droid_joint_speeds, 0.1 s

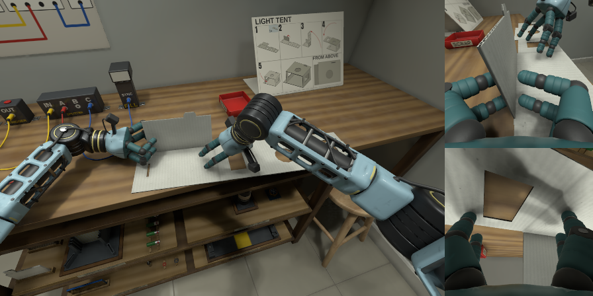R joints 71 9 -68 87 55 -78 -63, 537 101 24, 38 37 -85, -69 72 0, 112, tips 18 -66 131, 19 67 131, -19 66 131, -19 -66 131. L joints 8 57 -2 90 -50 69 -171, 509 288 40, 38 -90 -22, -92 -38 -6, 14, tips 19 6 109, 19 -24 110, -19 -19 109, -19 7 109. Torso joints 523. Base. Head 13 43. Camera 132 19 428, 71 16 -69, 22 -98 0

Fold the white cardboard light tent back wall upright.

[0.00, 0.00, 0.00, 0.00, 0.00, 0.00, 0.00, 0.09, 0.000, 0.000, 0.000, 0.000, 0.000, 0.000, 0.000, 0.000, 0.000, 0.000, 0.000, 0.000, 0.02, -0.01, -0.01, 0.00, -0.01, 0.00, 0.00, 0.92, 0.000, -0.004, -0.015, 0.000, 0.041, -0.020, 0.000, 0.040, -0.019, 0.000, -0.009, -0.025, 0.000, 0.000, 0.000, 0.00, 0.00, 0.00]
